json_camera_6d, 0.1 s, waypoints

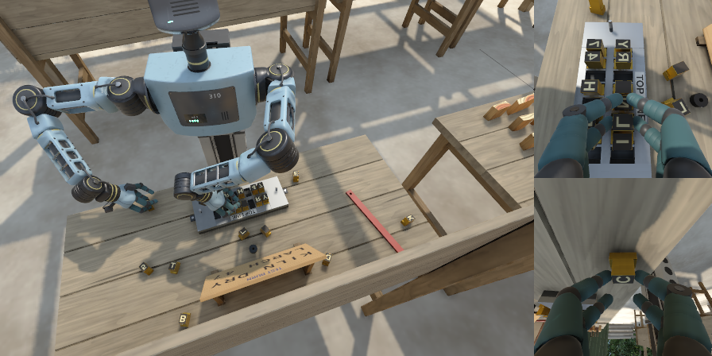R -447 82 1009, 48 22 85, -51 -72 47, 27, tips 19 -21 131, 19 22 131, -19 22 131, -19 -22 131. L -125 94 965, 54 31 78, 31 79 -53, 4, tips 19 12 128, 19 -8 127, -19 -20 130, -19 20 131. Base. Camera 1791, -1 -55 -84
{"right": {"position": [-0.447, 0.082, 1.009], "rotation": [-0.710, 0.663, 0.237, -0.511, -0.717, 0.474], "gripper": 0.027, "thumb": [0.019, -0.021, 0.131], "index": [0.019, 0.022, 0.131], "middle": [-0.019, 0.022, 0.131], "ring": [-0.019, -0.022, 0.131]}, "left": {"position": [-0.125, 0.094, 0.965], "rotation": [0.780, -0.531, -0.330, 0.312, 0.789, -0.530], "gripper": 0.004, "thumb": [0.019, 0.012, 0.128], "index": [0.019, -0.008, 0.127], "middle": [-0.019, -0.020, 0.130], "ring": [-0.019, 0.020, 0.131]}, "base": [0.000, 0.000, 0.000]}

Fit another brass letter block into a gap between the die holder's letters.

{"right": {"position": [-0.447, 0.084, 1.011], "rotation": [-0.711, 0.663, 0.234, -0.511, -0.716, 0.476], "gripper": 0.018, "thumb": [0.019, -0.018, 0.131], "index": [0.019, 0.018, 0.131], "middle": [-0.019, 0.019, 0.131], "ring": [-0.019, -0.020, 0.131]}, "left": {"position": [-0.124, 0.097, 0.970], "rotation": [0.781, -0.530, -0.330, 0.311, 0.789, -0.530], "gripper": 0.003, "thumb": [0.019, 0.013, 0.128], "index": [0.019, -0.008, 0.127], "middle": [-0.019, -0.009, 0.127], "ring": [-0.019, 0.008, 0.127]}, "base": [0.000, 0.000, 0.000]}
